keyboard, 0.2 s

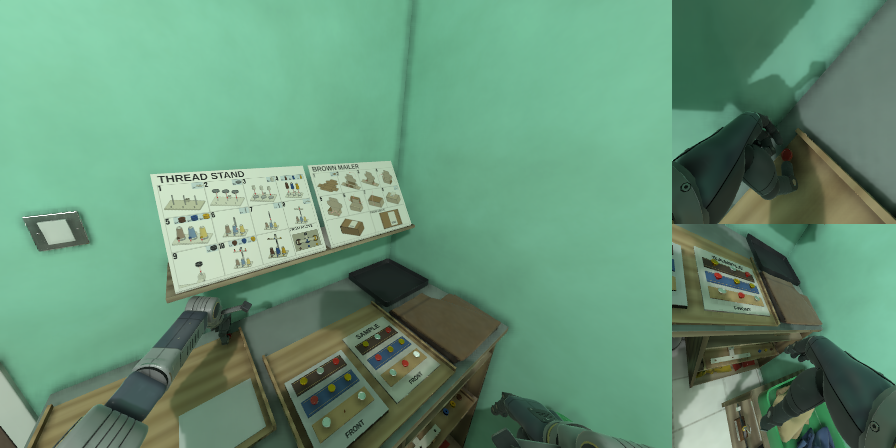R 329 529 254, 4 100 5, 21 -6 98, 96, tips 15 -12 123, 21 106 124, 4 106 125, -13 107 122, -28 104 102. L -371 619 595, 0 100 0, 30 0 -95, 16, tips 17 -25 106, 17 -69 108, 7 -44 74, -10 -40 66, -22 -39 59. Base. Camera 636, 0 34 94, 100 0 0

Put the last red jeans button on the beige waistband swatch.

L> a1 f8 s1 x1
